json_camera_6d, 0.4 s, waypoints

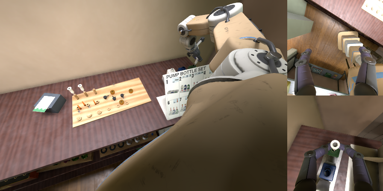R 380 -261 778, 60 19 78, 47 70 -53, 12, tips 0 -15 145, 0 14 146. L -462 176 103, 0 60 80, 67 -60 44, 126, tips 0 75 146, 0 -74 147. Base. Head -48 53. Camera 1468, 0 -59 -80
{"right": {"position": [0.380, -0.261, 0.778], "rotation": [0.645, -0.687, -0.335, 0.471, 0.702, -0.533], "gripper": 0.012, "thumb": [0.000, -0.015, 0.145], "index": [0.000, 0.014, 0.146]}, "left": {"position": [-0.462, 0.176, 0.103], "rotation": [-0.745, -0.536, 0.398, 0.667, -0.598, 0.444], "gripper": 0.126, "thumb": [0.000, 0.075, 0.146], "index": [0.000, -0.074, 0.147]}, "base": [0.000, 0.000, 0.000], "head": [-0.839, 0.930]}

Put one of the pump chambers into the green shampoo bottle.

{"right": {"position": [0.379, -0.235, 0.813], "rotation": [0.648, -0.686, -0.332, 0.473, 0.703, -0.530], "gripper": 0.000, "thumb": [0.000, -0.005, 0.142], "index": [0.000, -0.001, 0.140]}, "left": {"position": [-0.462, 0.176, 0.103], "rotation": [-0.745, -0.536, 0.398, 0.667, -0.598, 0.444], "gripper": 0.126, "thumb": [0.000, 0.075, 0.146], "index": [0.000, -0.074, 0.147]}, "base": [0.000, 0.000, 0.000], "head": [-0.839, 0.930]}
